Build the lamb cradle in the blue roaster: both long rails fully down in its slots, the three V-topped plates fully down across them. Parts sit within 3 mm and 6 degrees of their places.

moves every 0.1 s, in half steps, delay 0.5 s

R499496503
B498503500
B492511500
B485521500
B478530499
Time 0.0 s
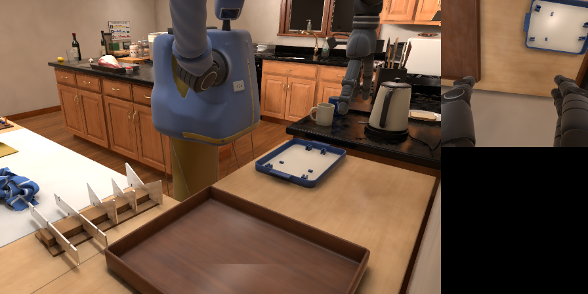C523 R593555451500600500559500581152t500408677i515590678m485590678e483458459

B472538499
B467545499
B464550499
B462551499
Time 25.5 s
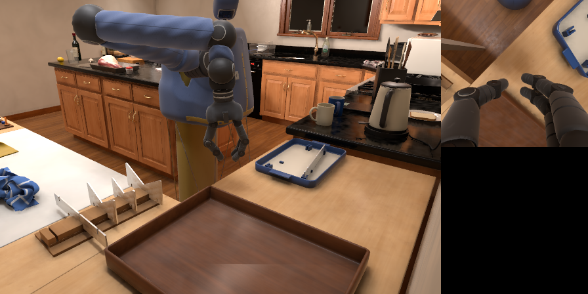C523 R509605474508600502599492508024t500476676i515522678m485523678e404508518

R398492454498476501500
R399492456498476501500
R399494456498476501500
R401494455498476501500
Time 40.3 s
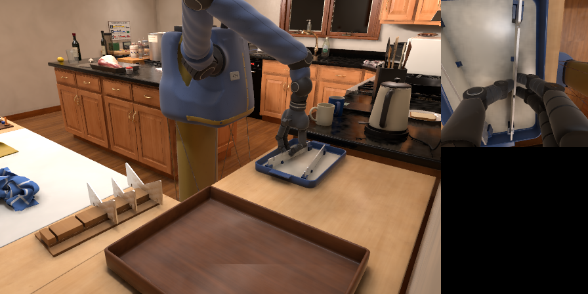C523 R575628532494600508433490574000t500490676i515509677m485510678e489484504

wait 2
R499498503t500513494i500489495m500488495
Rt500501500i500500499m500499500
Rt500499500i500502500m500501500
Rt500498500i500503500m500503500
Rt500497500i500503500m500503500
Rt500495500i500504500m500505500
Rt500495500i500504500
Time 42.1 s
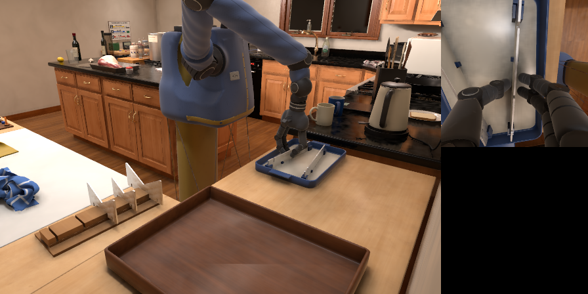C523 R575628532494600508433490574013t500482676i515517678m485517678e489485503

R419458458500514500500
R410472454501524502500
R409480453499532503500e385544496
R411484452499534503500
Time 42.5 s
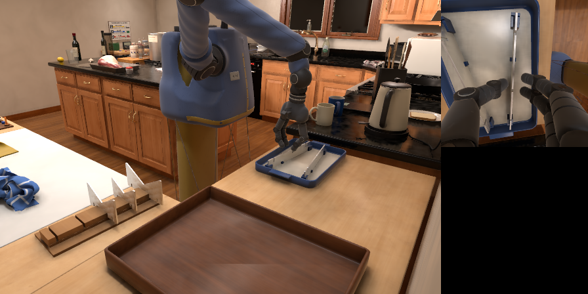C523 R573619531495600508433491574024t500476676i515522678m485522678e484481505

R411484452499536503500
R408486451498536504500
R414486457498534504500e401570508
R428488462498528504500
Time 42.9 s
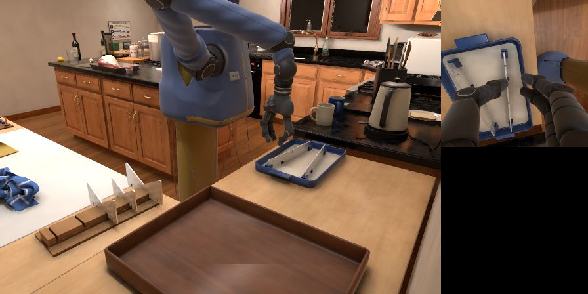C523 R556611522497600509444491582024t500476676i515522678m485522678e460483506

R437490466498526504500
R444492470498524504500e445540513
R449492474498520504500e454514519
R452492476498518504500e461494524
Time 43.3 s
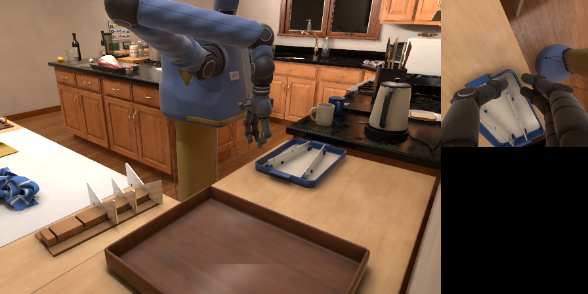C523 R537608511499600510467491594024t500476676i515522678m485522678e434496507

R453492478499518503500e463488528
R452492476499518503500e462484531
R449492474499520503500e463472537
R446492473498520501500e466456545
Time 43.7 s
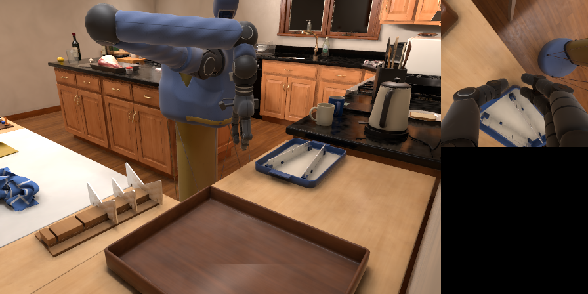C523 R523606503501600509485491598024t500476676i515522678m485522678e418510509

R442490471498522501500e470438553
R429490464498528501500e477412568
R414490457498534501500e484394581
R407488454498536501500e482416574
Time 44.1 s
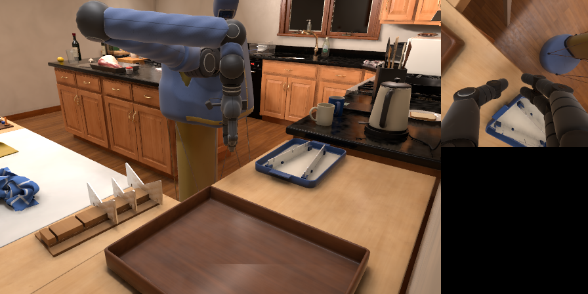C523 R513605497501600509499491600024t500476676i515522678m485522678e409508515

R406490452498536501500e473462554
R407494449498536501500e465492540
R408496451498536501500e468500532
R409496453498536501500
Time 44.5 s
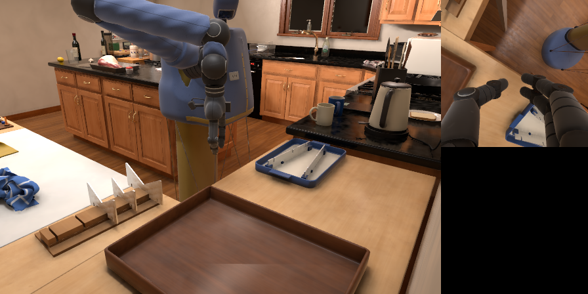C523 R499604489502600509518491598024t500476676i515522678m485522678e402494527

R410498454498534501500
R410502454499530503500
R412508453499526503500
R424516458499516503500
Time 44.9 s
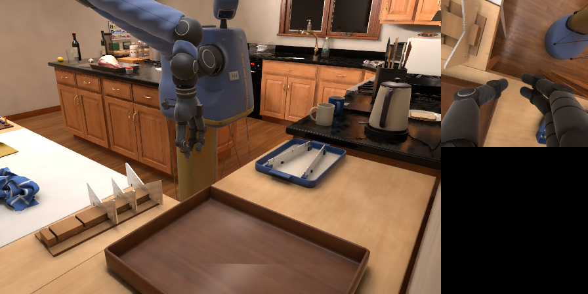C523 R478603478504600508544491589024t500476676i515522678m485522678e397482540

R438522468497508502500
R461524480
R482520492498500501500
R496510500
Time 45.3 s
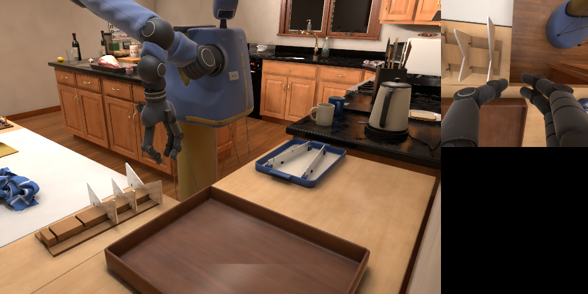C523 R459604467506600507564491576024t500476676i515522678m485522678e391482546

hold
hold
hold
hold
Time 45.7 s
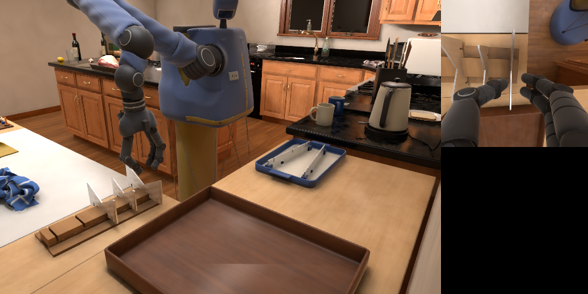C523 R447609460506600506569492572024t500476676i515522678m485522678e389484547

hold
hold
R500496504
hold
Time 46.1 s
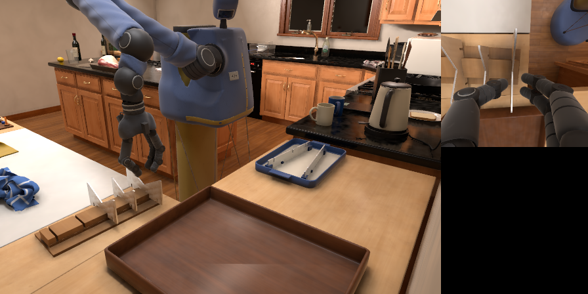C523 R447610460505600506569492572024t500476676i515522678m485522678e389485546

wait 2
R499508503
R499520503t500504500i500497500m500495499
R499534503i500496500
R498542501t500504500i500496500m500496500
R498544501t500506498i500496499m500495499
R499540503t500501500i500498500m500499500
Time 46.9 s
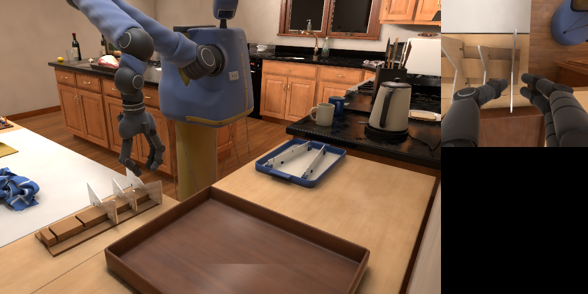C523 R447610460505600505569492572024t500476676i515522678m485522678e389485546

R500528504498500501500t500506498i500495499m500495499
R500518504t500498501i500501501m500501501
R499506503t500498501i500501501
R499500503
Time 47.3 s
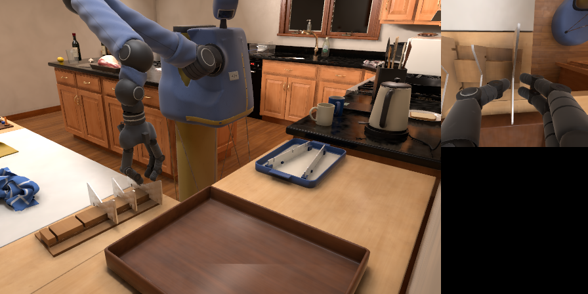C523 R446619460505600506569492572016t500480676i515519678m485518678e389488544

hold
Rt500503501i500495500m500495500
hold
Rt500504501i500494500m500494500
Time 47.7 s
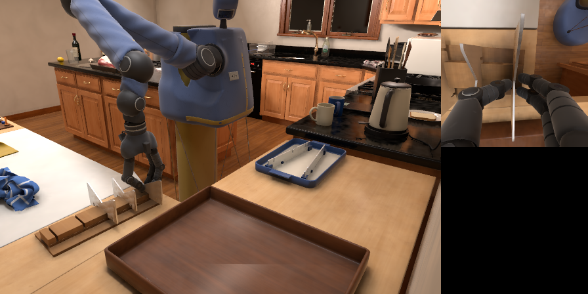C523 R446625460505600506569493572010t500483676i515516678m485515678e388491542

Rt500505500i500495500m500494500
Rt500505500i500495500m500495500
Rt500501499i500499499m500499499
Rt500511495i500492496m500491496
Rt500522489i500484492m500483492
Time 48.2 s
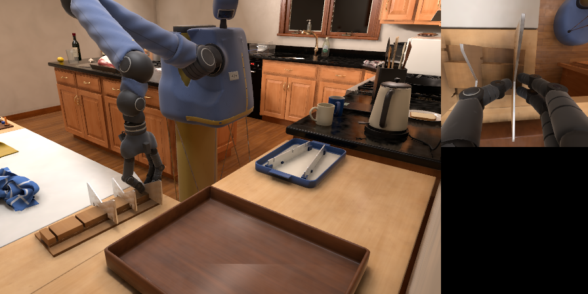C523 R446625460505600505569493572007t500484677i515514678m485513678e388491542

Rt500529484i500478489m500477488
Rt500527484
Rt500527485
hold
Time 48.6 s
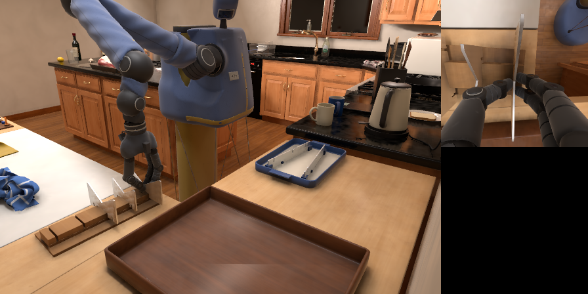C523 R446625460505600505569493572001t500486677i515510679m485510679e388491542

hold
R501484502
R501468502
R499448503
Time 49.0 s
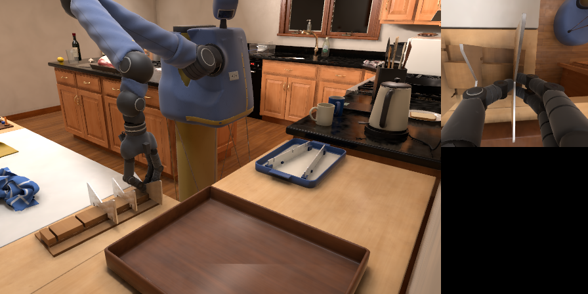C523 R446625460505600505569493572000t500489676i515509677m485509678e388492542

R500434504
R499418503
R499410503
R499426503
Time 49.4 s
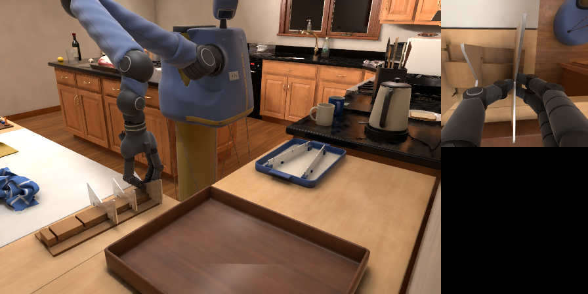C523 R446624460505600505569493572000t500489676i515509677m485509678e388491542

R499450503
R500474500
hold
hold
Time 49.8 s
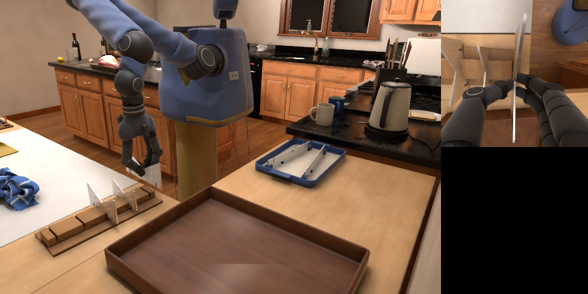C523 R446609460505600505569493572000t500489676i515509677m485509678e389485546

R500494504501500502500
hold
hold
R513494507
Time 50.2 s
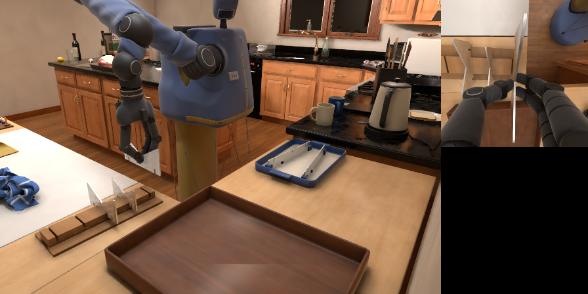C523 R446601460505600505569493572000t500489676i515509677m485509678e390480550

R530494513
R553496521500498500500
R570496527
R587496531
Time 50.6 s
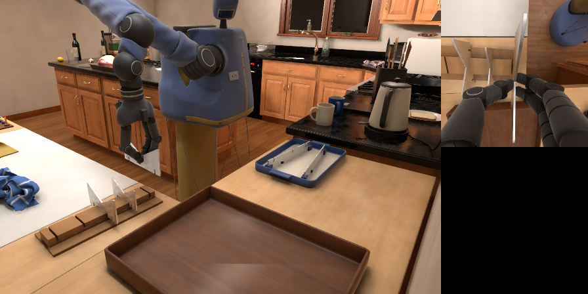C523 R446601460504600506569493572000t500489676i515509677m485509678e391480549

R597496537
R600496538501498497500
R601494537
R601496537502498499500
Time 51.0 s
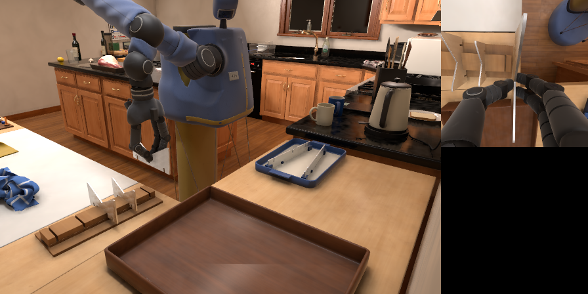C523 R455601463504600506568493573000t500489676i515509677m485509678e391480548

R600496538500498500500
R601496537
R599494536501498497500e542516453
R597496537e550510454
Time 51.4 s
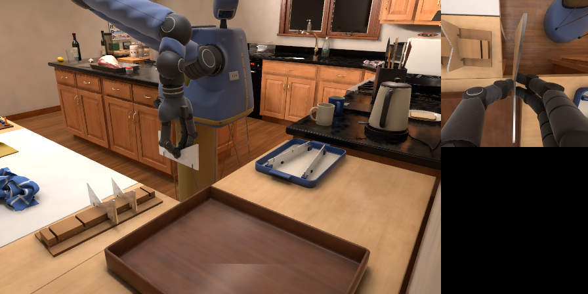C523 R476601470505600505568493573000t500489676i515509677m485509678e395483541

R596494535501498497500e553506456
R596496535e560500459
R596496535501498497500
R596494535
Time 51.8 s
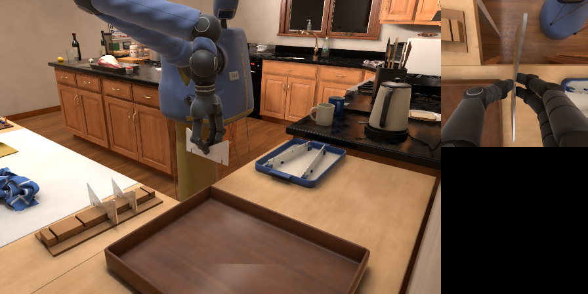C523 R498601478504600505567493574000t500489676i515509677m485509678e402487531

R595494534501498497500
R596494535
R599494536501498497500
R599496536
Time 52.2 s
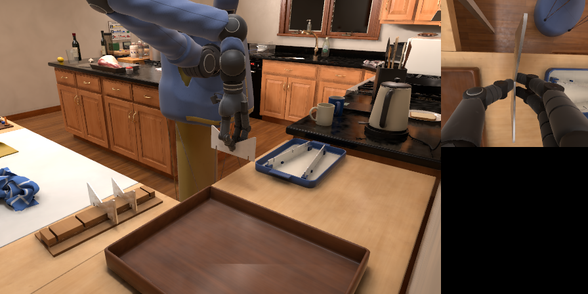C523 R519601485504600506566493575000t500489676i515509677m485509678e415486522

R599498536501498497500
R598500534
R595506534499498498500
R576514528
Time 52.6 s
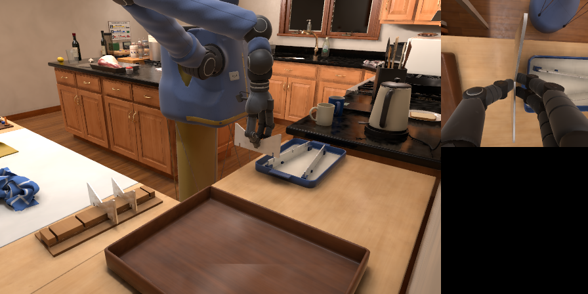C523 R540601493504600506565493576000t500489676i515509677m485509678e433481516

R552524519501500497500
R526526510
R509522504
R501510502
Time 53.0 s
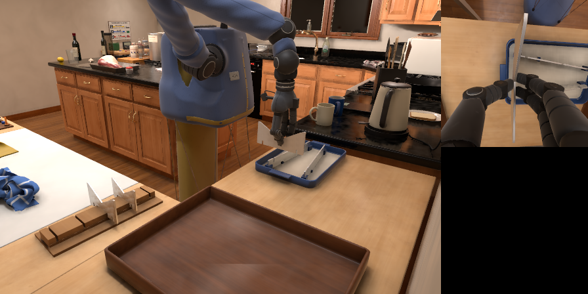C523 R562603500504600506564493577000t500489676i515509677m485509678e454474513

R498500501
R499496503
hold
hold
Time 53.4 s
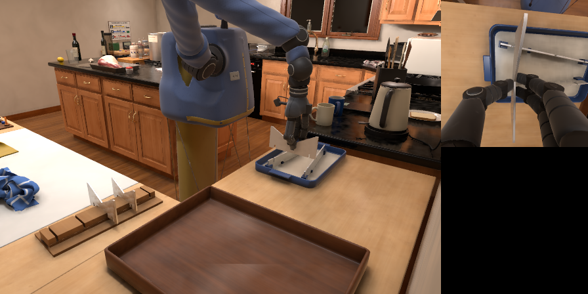C523 R572609503504600506564493577000t500489676i515509678m485509678e468474511

hold
hold
hold
R497502502
R497512502502498499500
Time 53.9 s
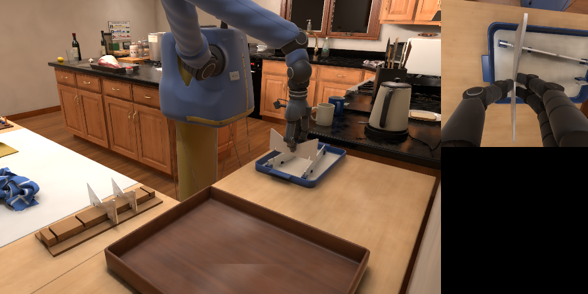C523 R572610503505600506564492577000t500489676i515509677m485509678e468475510

R497522502
R498524501502498499500
R498520501
R497516502
R498514504
R499514503
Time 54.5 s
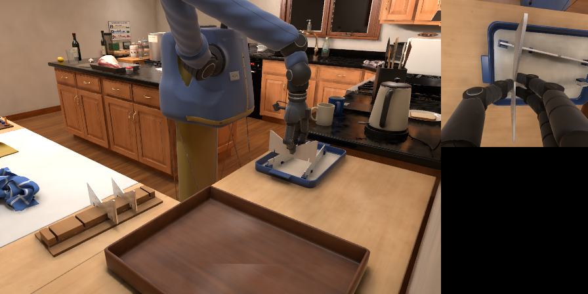C523 R571613503505600507563491577000t500489676i515509677m485509678e468476509

R499514503
R499514503
R499514503
R499514503
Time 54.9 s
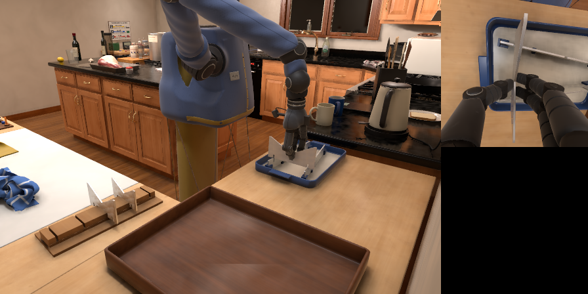C523 R571618503506600507562491578000t500489676i515509677m485509678e469479507

R499510503
R499506503
hold
hold
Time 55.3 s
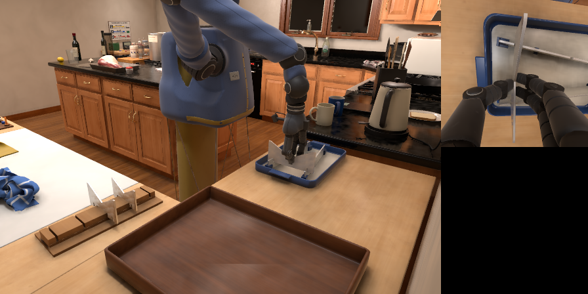C523 R571623503506600507562491578000t500489676i515509677m485509678e470481506

hold
hold
hold
hold
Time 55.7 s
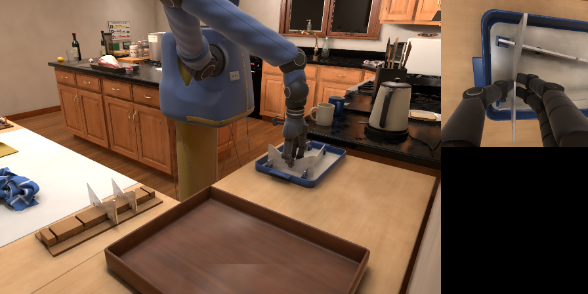C523 R571626503506600507562491578000t500489676i515509677m485509678e471482505

R500498504t500513494i500489495m500488495
Rt500500499i500499500m500499500
Rt500499500i500501500m500501500
R499498503t500498500i500503500m500503500
Rt500498500i500504500m500504500
Rt500496500i500506500m500506500
Rt500495500
Rt500497500
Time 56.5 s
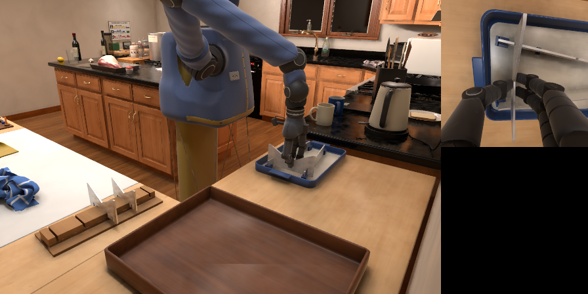C523 R571625503506600507562491578000t500487676i515510678m485510678e471482505

hold
hold
R501490502t500495500i500506500m500506500
R501476502
R497454502
